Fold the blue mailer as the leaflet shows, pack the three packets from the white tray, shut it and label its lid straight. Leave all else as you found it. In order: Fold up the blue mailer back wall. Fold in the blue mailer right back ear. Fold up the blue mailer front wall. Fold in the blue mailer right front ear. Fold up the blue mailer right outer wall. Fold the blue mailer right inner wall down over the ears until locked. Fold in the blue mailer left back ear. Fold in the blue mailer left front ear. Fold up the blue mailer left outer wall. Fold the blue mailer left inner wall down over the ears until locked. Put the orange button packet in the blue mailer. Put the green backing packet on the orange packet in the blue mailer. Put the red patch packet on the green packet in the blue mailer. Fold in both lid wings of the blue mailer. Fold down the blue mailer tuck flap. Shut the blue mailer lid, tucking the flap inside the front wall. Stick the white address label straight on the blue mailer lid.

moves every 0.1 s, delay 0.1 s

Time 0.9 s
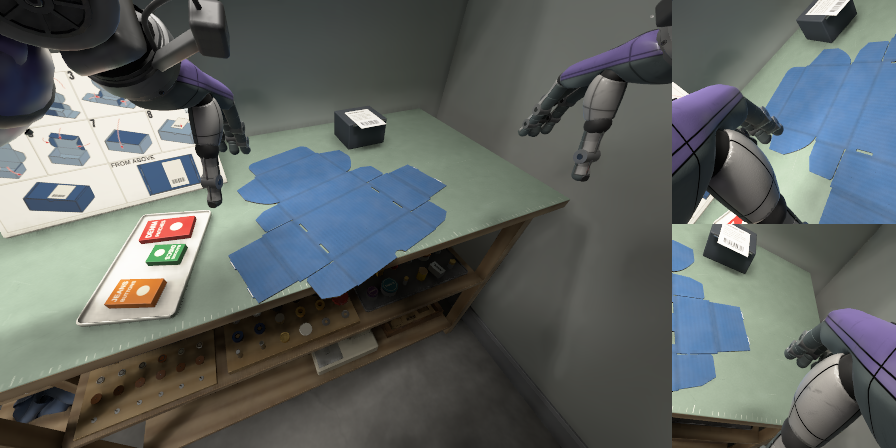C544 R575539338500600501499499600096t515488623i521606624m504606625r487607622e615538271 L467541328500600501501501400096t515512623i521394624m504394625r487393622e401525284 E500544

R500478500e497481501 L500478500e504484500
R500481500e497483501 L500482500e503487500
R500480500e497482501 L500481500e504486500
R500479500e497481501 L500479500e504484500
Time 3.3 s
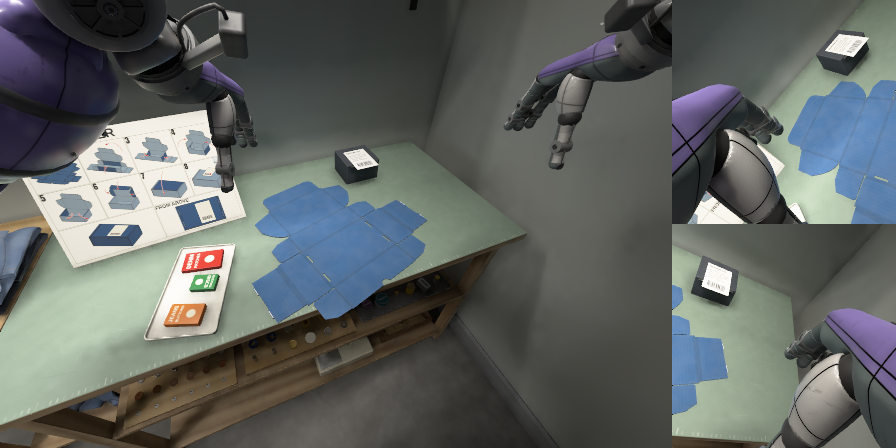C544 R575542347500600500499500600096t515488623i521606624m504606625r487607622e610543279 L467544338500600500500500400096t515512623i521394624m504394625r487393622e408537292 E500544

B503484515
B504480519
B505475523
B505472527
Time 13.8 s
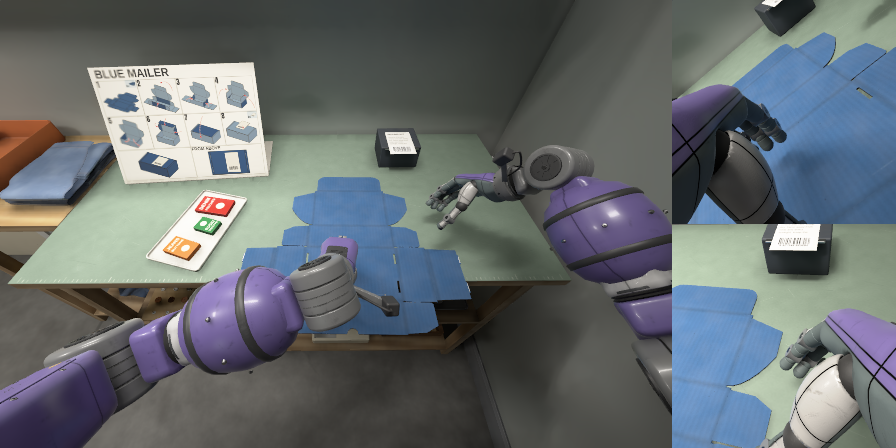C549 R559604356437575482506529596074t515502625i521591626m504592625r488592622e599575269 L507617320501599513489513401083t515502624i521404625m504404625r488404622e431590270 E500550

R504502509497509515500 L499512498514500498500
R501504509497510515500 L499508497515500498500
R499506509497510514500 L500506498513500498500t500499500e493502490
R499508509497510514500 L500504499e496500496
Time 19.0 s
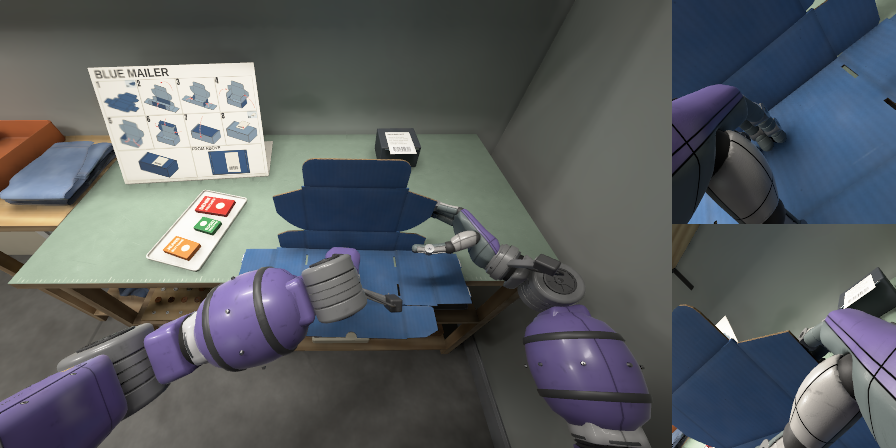C549 R541593339402516511510494599075t515502625i521592625m504592625r488592621e584597236 L508622319500600499490499401083t515503624i521404625m504404625r488404622e434590272 E500550

R506505543480502500500
R511511539481502499500
R521520528485502494500 Lm500499502
R528527513490500490500
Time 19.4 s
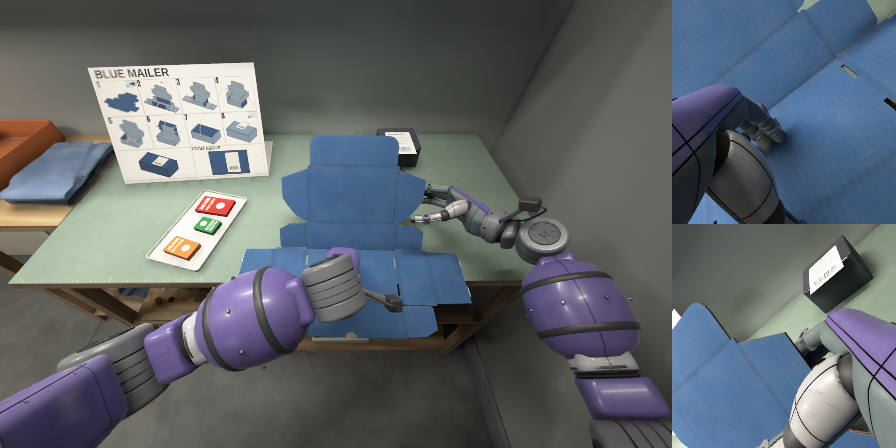C549 R546599354403522507512520597075t515502625i521592625m504592625r488592621e590591252 L508622319500600499490499401083t515503624i521404625m504404625r488404622e434590272 E500550

R527529498497496487500
R522530488502492484500
R518530483505490483500 Lm501498501
R517528483505490485500
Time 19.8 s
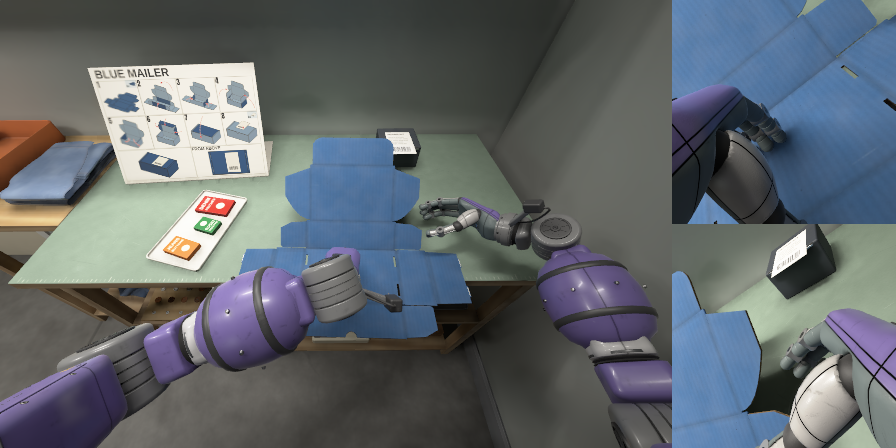C549 R556612350409542498506517598075t515502625i521592625m504592625r488592621e594588253 L508622319500600499490499401083t515503624i521404625m504404625r488404622e434590272 E500550

R510517490503494491500
R504507497
hold
hold
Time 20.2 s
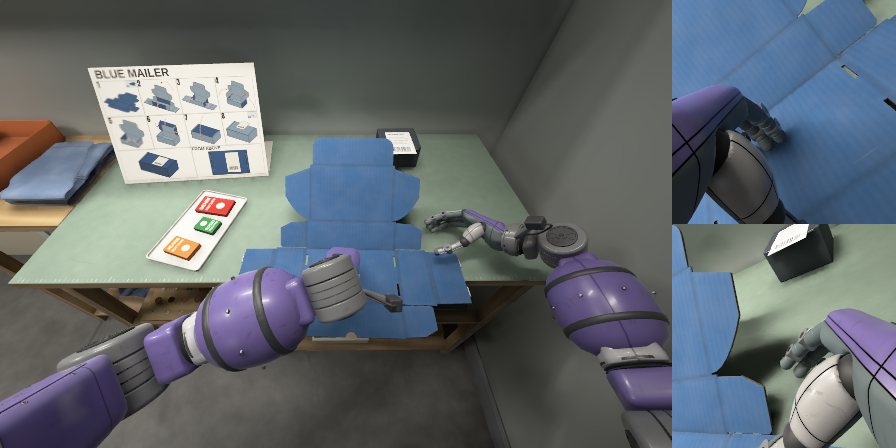C549 R559617348413549495502514599075t515502625i521592625m504592625r488592621e595587252 L508622319500600499490499401083t515503624i521404625m504404625r488404622e434590272 E500550

hold
hold
Lm500498501
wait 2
R489501498
R478502495500501500500
R474501495
R475499496
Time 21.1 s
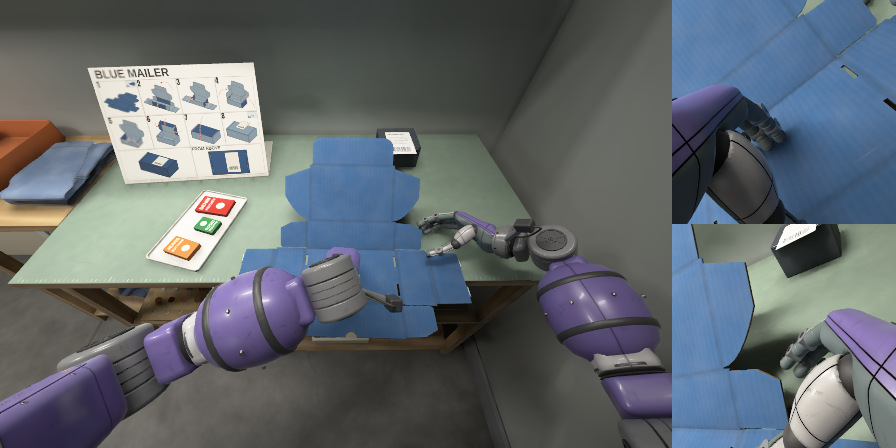C549 R552617346413550496503514599075t515502625i521592625m504592625r488592621e594589249 L508622319500600499490499401083t515503624i521404625m504404625r488404622e434590272 E500550

R484498484
R495496472
R499493471 Lm500497501
R496491477
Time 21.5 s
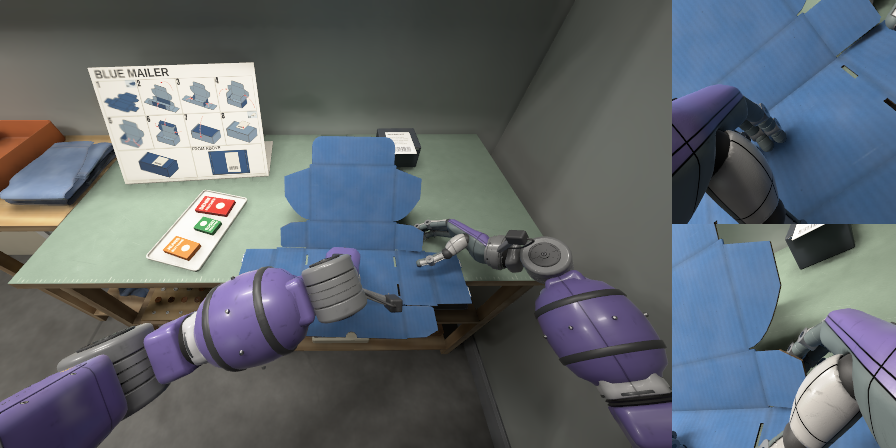C549 R547615337413550496504513599076t515502625i521594625m504592625r488592621e596589240 L508622319500600499490499401083t515503624i521404625m504404625r488404622e434590272 E500550

R490490485i500497500
R484490491 Lm501497501
R479491498i501496500
R475494503
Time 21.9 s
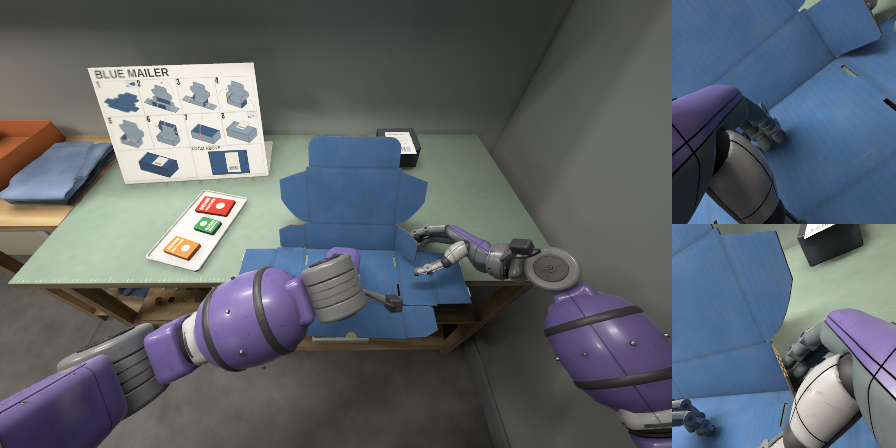C549 R541611332413550496504514599075t515502625i520592625m504592625r488592621e597589236 L508622319500600499490499401083t515503624i521404625m504404625r488404622e434590272 E500550

R475499508500500500500
R478503510500501500500
R483504509500502500500
R490503506
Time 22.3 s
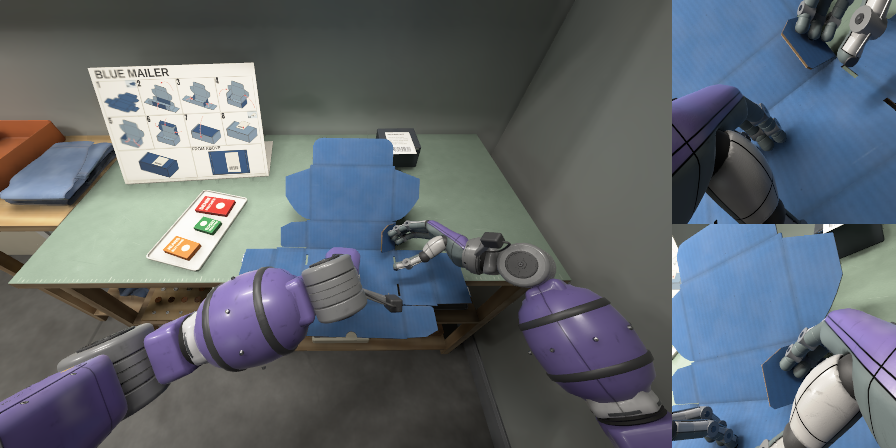C549 R532611335413550498505514599073t515502625i521590625m504592625r488592621e592592240 L508622319500600499490499401083t515503624i521404625m504404625r488404622e434590272 E500550

R502501498i500501500
R513498492500499500500i500502500
R522498491500498500500
R526500495500498500500
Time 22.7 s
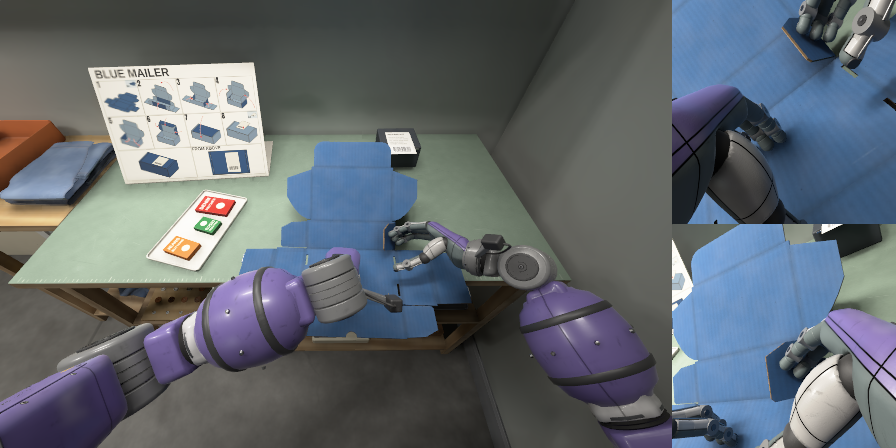C549 R536611333413550497504513599074t515502625i521591625m504592625r488592621e595590238 L508622319500600499490499401084t515503624i521404625m504404625r488404622e434590272 E500550

R530505501
R531507503501500501500 L500506500496500500500
R530505487504502503500 L499504500491501501500
R526501465507503505500 L499502500486501502500
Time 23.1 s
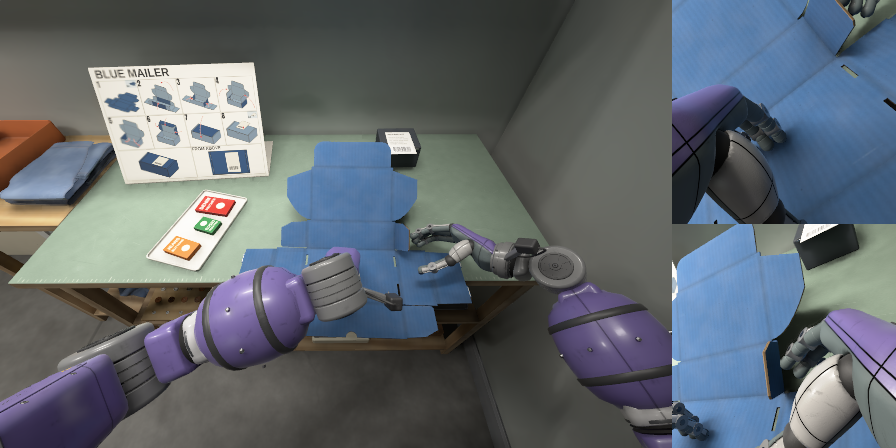C549 R549612331412548498504511599074t515502625i521592625m504592625r488592621e599588233 L508622319500600495490495401084t515503624i521404625m504404625r488404622e435589273 E500550

R524499453508504506500 L499501500484501502500
R521500452509505507500 L500501501484501502500
R516505450509505510500 L500502503483500502500m500500502
R510509448509505512500 L500502503483500502500m500501502
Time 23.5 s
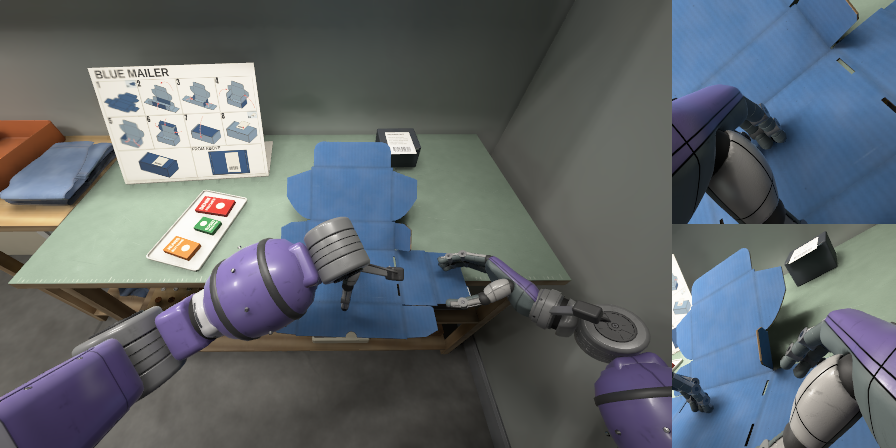C549 R558612311408538511511499599074t515502625i521592625m504592625r488592621e593588209 L508619319497597476489475404084t515503624i521404625m504402625r488404622e439587278 E500550

R504514448509505514500 L500502503483500502500e511491513
R500520452508505515500 L500503503483500502500m501501502e508488516
R496531463506503515500 L500503503483501502500e507485518
R491541474505501515500 L500503503483501502500e506484518
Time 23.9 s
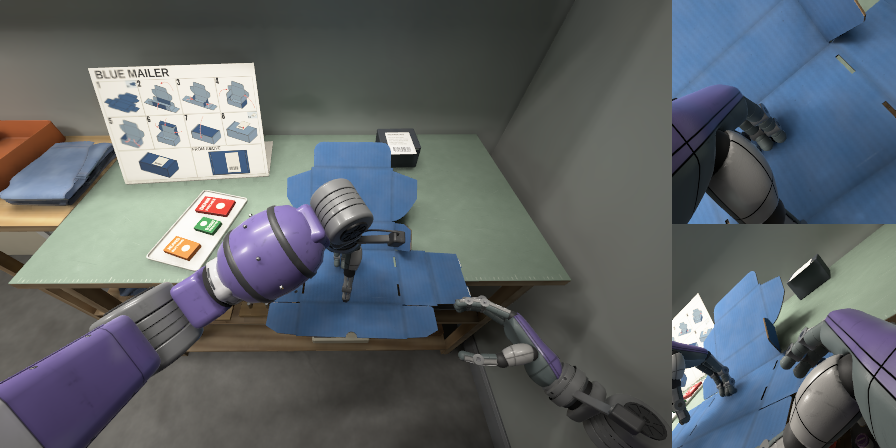C549 R559620291404517521520491598074t515502625i521592625m504592625r488592621e575591195 L508617321495590456490456411084t515503624i521404625m504403625r488404622e443581286 E500550

R482541487504500512500e482513515 L500503502483500502500e506483517
R473533496502499508500e490510514 L500503502484500502500e507483515
R463519500e493504504 L500504503484500502500m500499500e508484514
R456505502e494498493 L500504503485500502500e509484513
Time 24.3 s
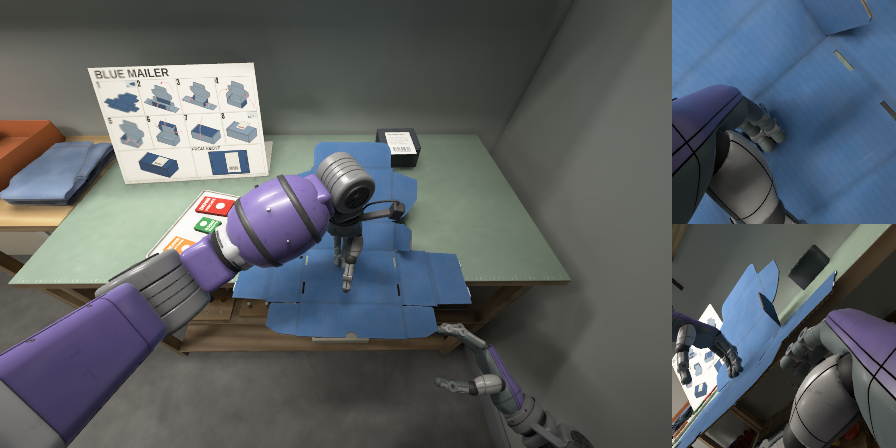C549 R548633288402503521521489597074t515502625i521592625m504592625r488592621e569595199 L508615323493579439491439422082t515503624i521405625m504406627r488404622e446573293 E500550

R452499501e492497490 L500504502485500502500m500498499e510484513
R455497501e486498491 L500504502487500502500i501498500m500497499e510485511
R471491499499500497500e486496488 L499504501491500501500i501497500e507491506
R491484499498501494500e496491484
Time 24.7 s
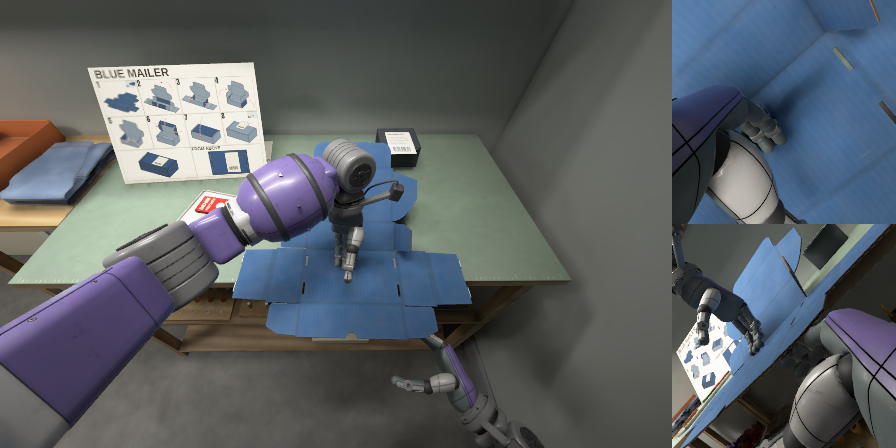C549 R531632288402505521520490597074t515502625i521592625m504592625r488592621e564594195 L508615324492568427492427432081t515503624i521407626m504406625r488404622e450567298 E500550

R500480499498501491500e508488482 Li501495500m500496500
R501478501498501488500 Li501494500m500495500
R501477505498501487500 Li501492499m500494500
R501476509497501487500 Li501490499m500493500
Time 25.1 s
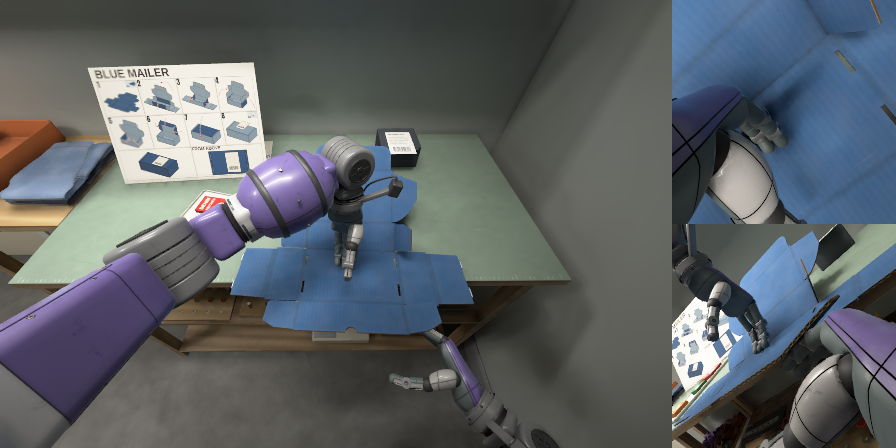C549 R531624289405522522520491597073t515502625i519590625m504592625r488592621e569588188 L508613325492569428491427432079t515503624i520410627m504407625r488404622e450567298 E500550

R500476513495501488500i503502500 Li502488498m500492500
R500477517492501490500i503504500 Li502486498
R499482516490500494500i504506500 Li502485497m500491499
R499484515489499498500e546487527 Li502484496m500490499
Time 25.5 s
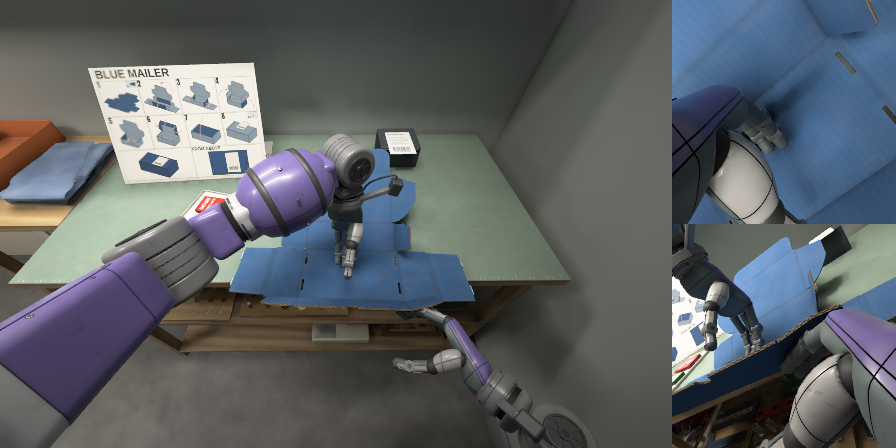C549 R531616294409537519521500598072t515502625i520589626m503591625r488592621e591580193 L509613325493569428491428431080t515503624i520409627m504406625r488404622e449567298 E500550

R499487514488499500500i504506500e516500518 Li502484496
R500489514487500500500i503505499e498510513
R501492513487500500500i502504499m501502500
R502495513488500500500 L498508497m499498501
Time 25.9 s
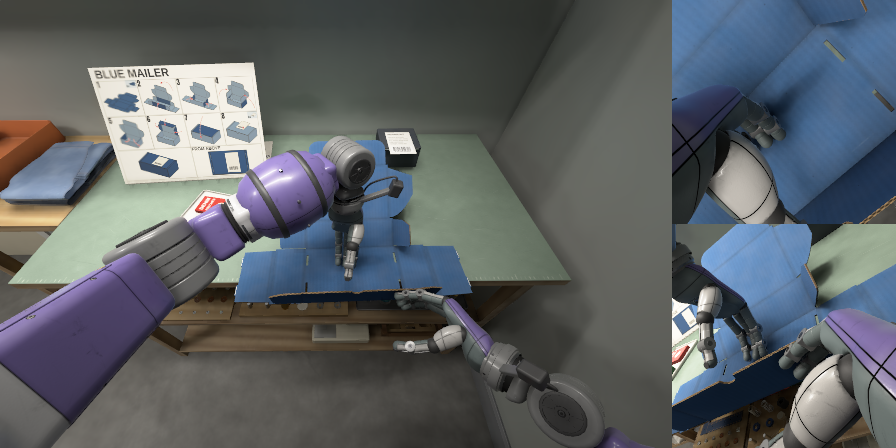C549 R531611298409539511520519596074t515502625i523592626m503591625r488592621e594582199 L509614325492569428491428432087t515503624i522401625m505400624r488404622e449567298 E500550

R502497512490500499500m501502500 Li501493498m499499501
R502498511491500499500i500503500 L498508497498499502500i501493499m499500501
R502499508494500500500i499502500m501503500 L497509494505499501500i501494499m499500501e487500499
Ri498501500 L496511490513500500500m499500501e474498498
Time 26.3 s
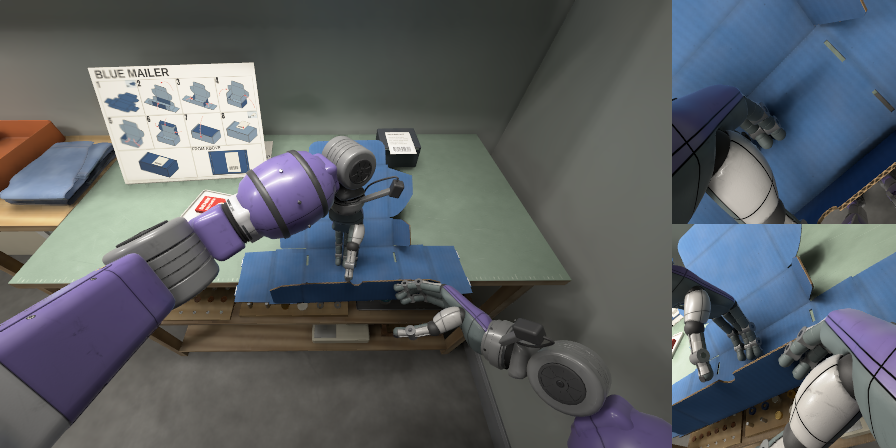C549 R531609301409541506520531593074t515502625i523594626m504590625r488592621e594585204 L509614324493572431491431428086t515503624i522402625m504401625r488404622e447566298 E500550

R502502500501500499500m501504500 L496512488517500499500m500501500e472502494
R502503498504500499500m501505500 L496513487517499499500i500494499e476507491
R501504497506500500500i499500500 L497513488517499499500
R501504496507500500500i499499499 L497514489517500499500t500496501i499501501
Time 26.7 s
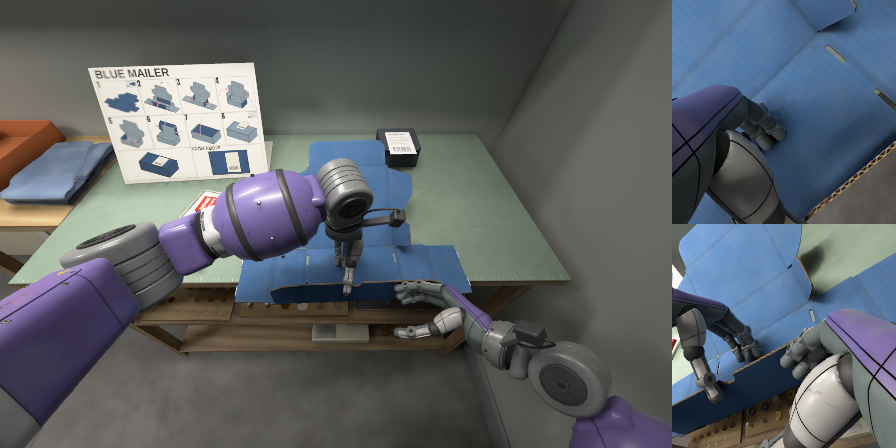C549 R531610300409540508520526594075t515502625i521594625m504591626r488592621e594584202 L508617321495589455490454412086t515503624i522401625m504402626r488404622e437568295 E500550

R500504495507500500500i499498500 L497515490517500499500t500491501i499507501m500501500
R501505495506500499500i500498500m500503499 L497515491515500499500r500504500
R504506494507500500500m499500500e502492491 L498512494509500500500t500490501i499509501m500502500
R508506493509499500500m499498500e506489491 Lt500491500i499506500m500503500r500504500
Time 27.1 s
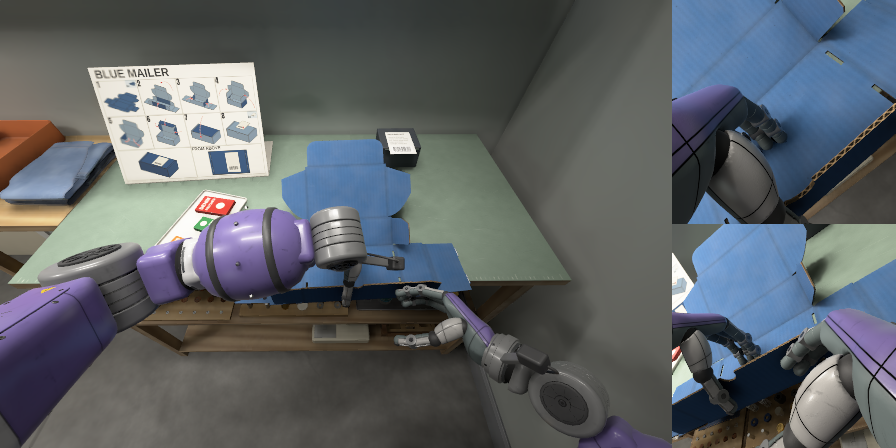C549 R532611298409539512520516597076t515502625i521592625m505595625r488592621e594581198 L508620319498597478488478403077t515497625i521407626m504402625r488407622e432571291 E500550

R513510495512498499500m499497500 L498508498m500504501r500503500
R518514499513498497500m500498500 Lt500498500i500502500m500503501
R522515501515497496500 Lt500502500i500499500
R520513501516497497500 Lt499504500m500502501
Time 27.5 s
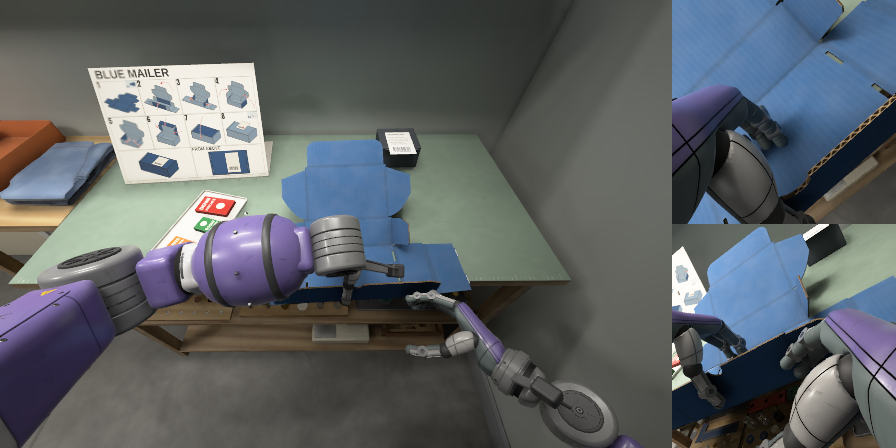C549 R539617297410540517517497599074t515502625i521592625m504592625r488592621e594580195 L508620319497598478489478403073t516494625i521410626m504403624r488409622e431571291 E500550

R512507500511498499500 Li500497500
R504503500 Lt499502500
R501501501 Lt500501500
Lt500501500m500502501
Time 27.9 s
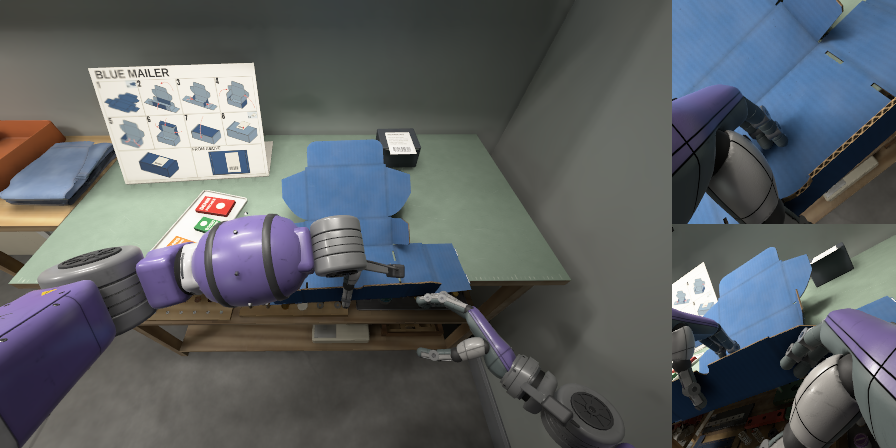C549 R542619297410539519515487598074t515502625i521592625m504592625r488592621e587584194 L508620319497598478489478403078t515499625i521409626m504402624r488410622e431571291 E500550

R501500502500499500500 Li500497499
R512500514500495500500
R523500528500490500500 Lt499500500
R519499534499488499500
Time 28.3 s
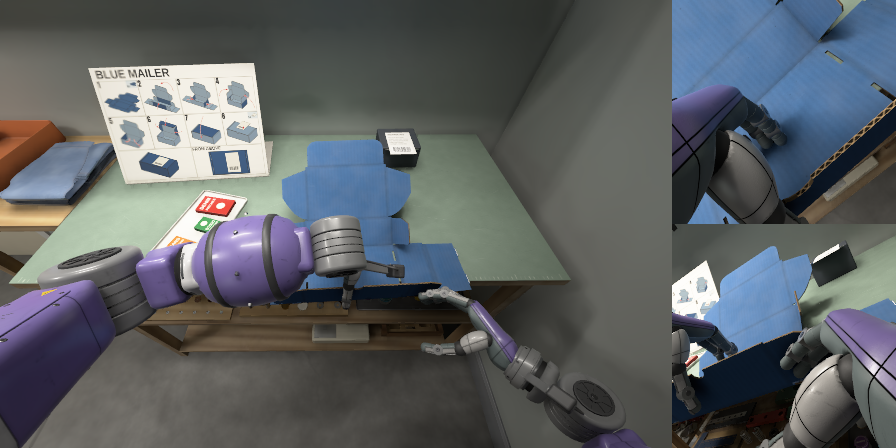C549 R547619303408538512508487599074t515502625i521592625m504591625r488592621e592586202 L508620319497598478489478403080t516500625i521407625m504402624r488410622e432571291 E500550

R506499531498490498500
R494498526497491498500
R487497522497491499500i500503500
R483497517497491499500i500504500
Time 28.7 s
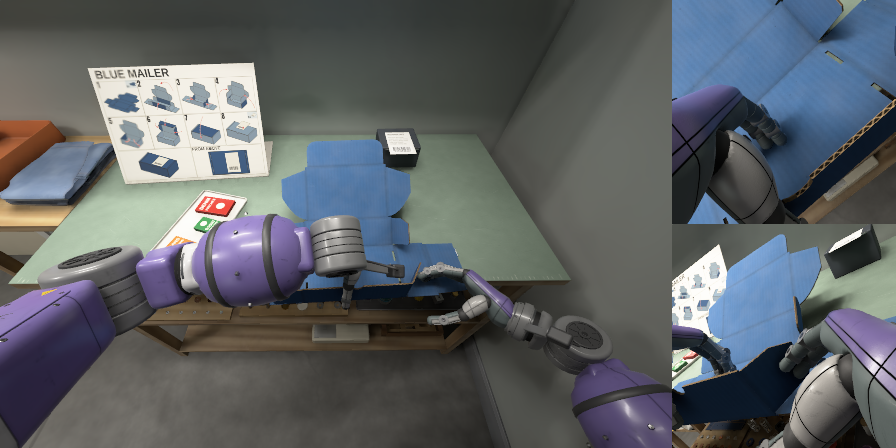C549 R546618313408540497492490599073t515502625i521590626m504592625r488592621e598587219 L508620319497598478489478403080t515500624i521408625m504402624r488410622e432571291 E500550

R479498511497490498500
R478499503496490498500
R479499496495490499500
R482499492495490499500e507496513
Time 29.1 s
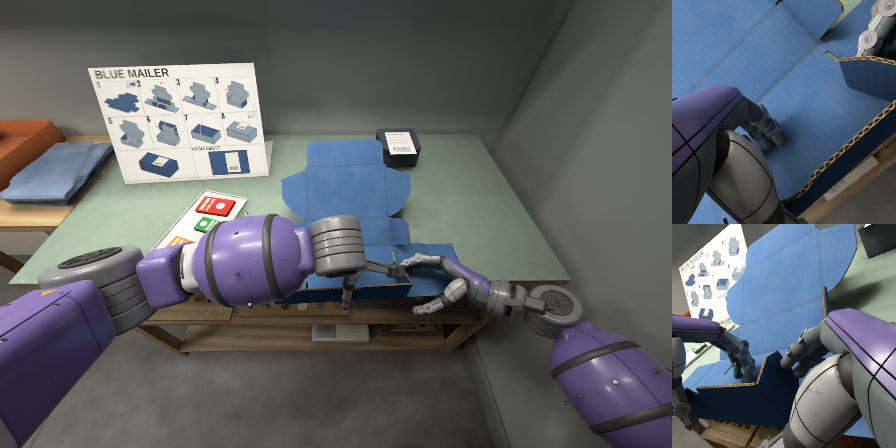C549 R537617314411541481478496597075t515502625i521593625m504592625r488592621e600587229 L508620319497598478489478403081t515501624i521408625m504402624r488410622e432571291 E500550

R487499490496491500500
R492499490497493500500i501500500
R494499490497494500500
R496499492498495500500i501499500
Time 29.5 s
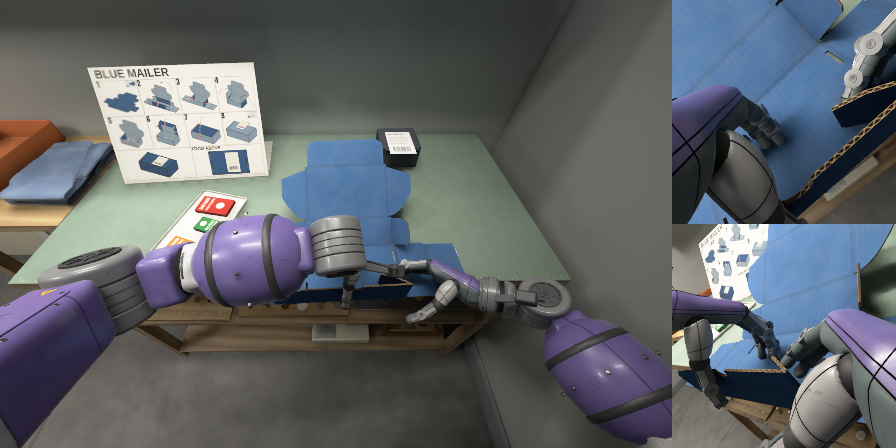C549 R533616309414540469467502594075t515502625i521594625m504592625r488592621e602585231 L508620319497598478489478403081t515501624i521408625m504402624r488410622e432571291 E500550

R499499495499497500500
R502500501500501500500i500498500
R504501508502505500500
R506501512503507500500i500498500
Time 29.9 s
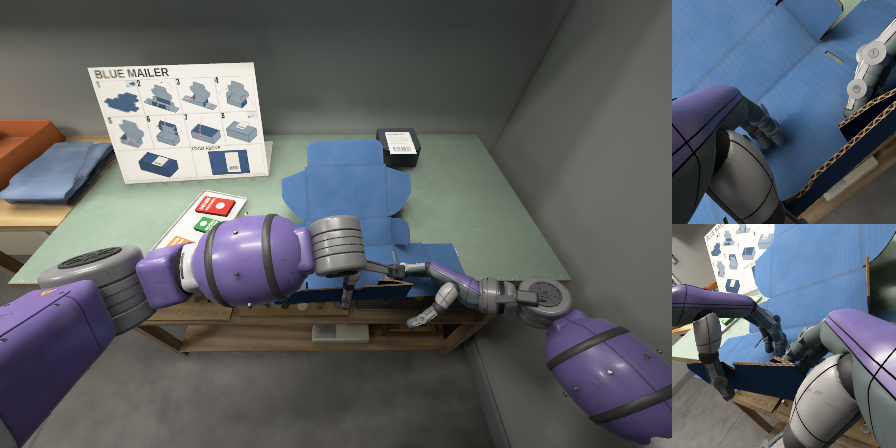C549 R534616310414540470468501595075t515502625i522593625m504592625r488592621e602585231 L508620319497598478489478403081t515501624i521408625m504402624r488410622e432571291 E500550

R509502513503507500500i500498500
R512502512504507500500
R515502510504508501500
R521502504503510501500
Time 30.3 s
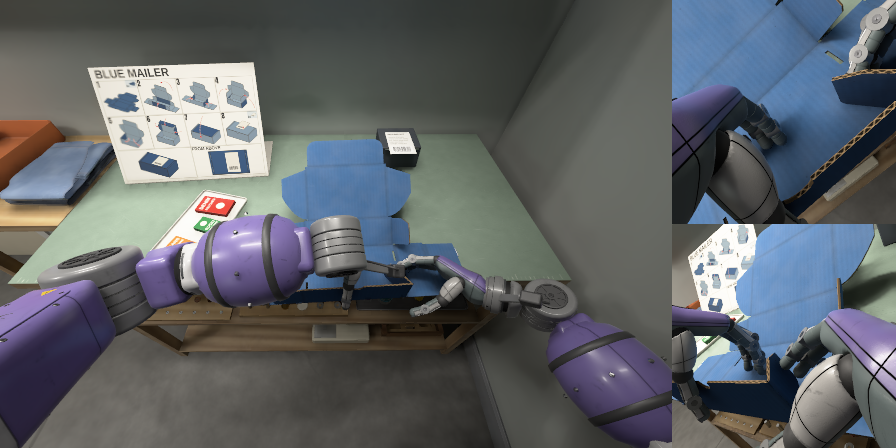C549 R538617315411541482478496598074t515502625i521591625m504592625r488592621e600587229 L508620319497598478489478403081t515501624i521408625m504402624r488410622e432571291 E500550

R528501497503511502500i499500500
R530499489502513504500
R528498482500516506500
R524497478498516508500
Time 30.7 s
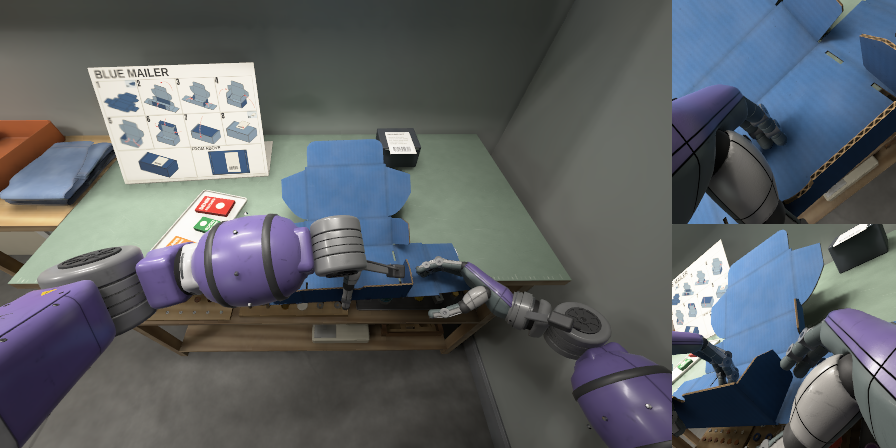C549 R550616312407536501498493600074t515502625i521591625m504592625r488592621e599586215 L508620319497598478489478403081t515501624i520408625m504402624r488410622e431571291 E500550

R522496478498516509500
R521497479498515510500
R521500479498515510500
R520510484500512510500
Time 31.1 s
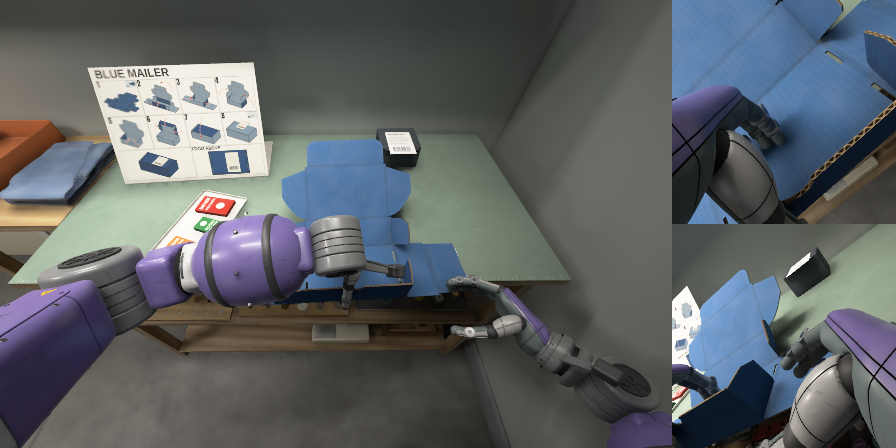C549 R560614303406524522523497597074t515502625i521591625m504592625r488592621e591584199 L508620319497598478489478403081t515501624i520408625m504402624r488410622e432571291 E500550

R518521490502508510500
R516528496504505510500
R514530500505503508500e485517520
R509529503504501506500
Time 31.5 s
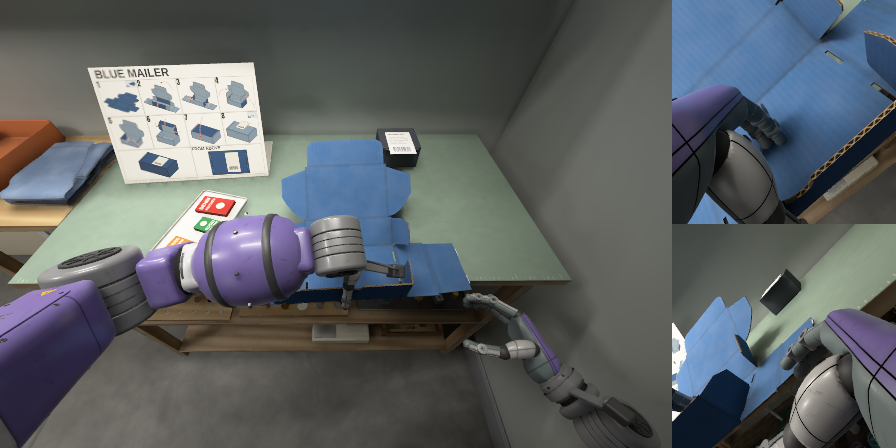C549 R568625301406509532532496595074t515502625i521591625m504592625r488592621e581591201 L508620319497598478489478403081t515501624i521407625m504402624r488410622e432571291 E500550

R503526505502500504500
R500518511
R498508517500500500500
R498503520
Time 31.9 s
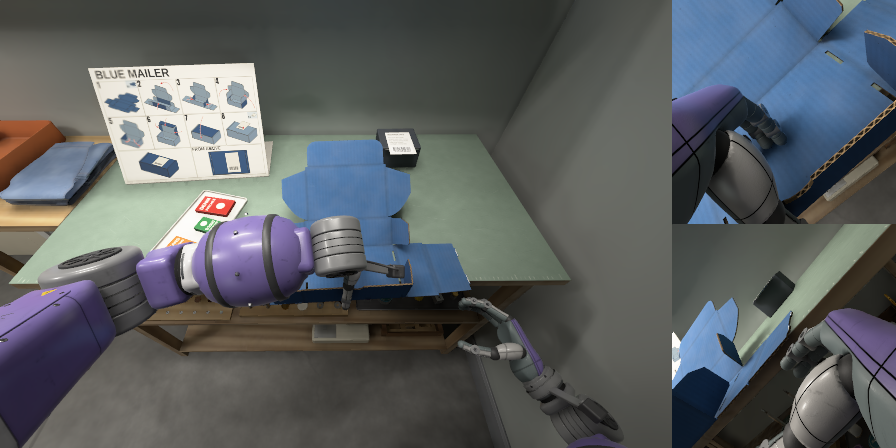C549 R568632305405504532532495595074t515502625i521591625m504592625r488592621e579596210 L508620319497598478489478403081t515501624i520408625m504402624r488410622e432571291 E500550

R498500521
R499499514
R500500505
hold
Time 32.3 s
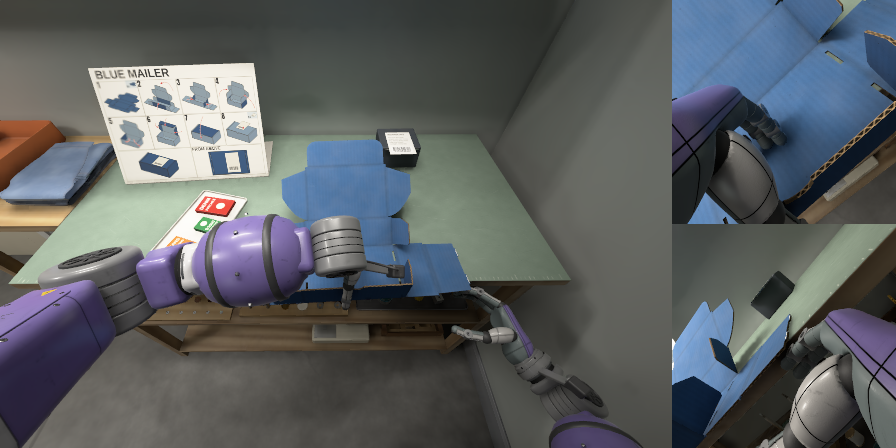C549 R568632310405505532532495595073t515502625i521591625m504590625r488592621e579597215 L508620319497598478489478403081t515501624i520407625m504402624r488410622e432571291 E500550

hold
R500483501499498498500m500502500
R499467502499496496500
R496462504498492494500m501504500e528483489
R493465508497488493500
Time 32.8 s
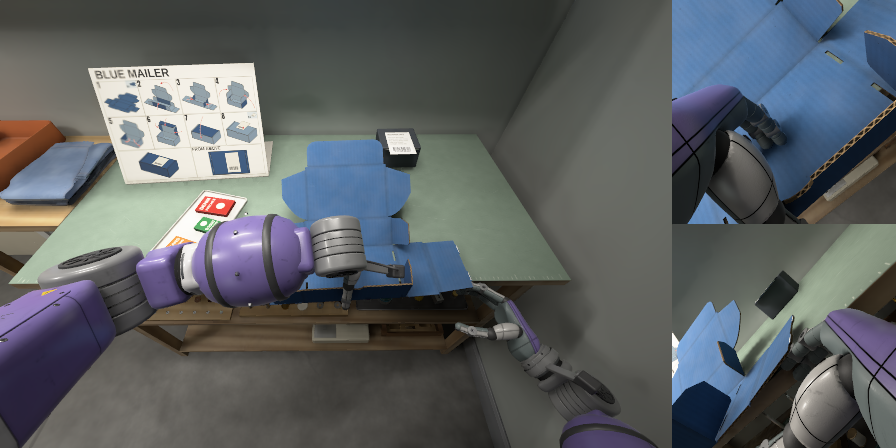C549 R567624310405509529528496596073t515502625i520591625m504589625r488592621e586592210 L508620319497598478489478403081t515501624i520407625m504402624r488410622e432572291 E500550

R490471518496485494500i501501500m500502500
R488476528496484495500m500499500
R489483531495487496500
R491490527494490498500
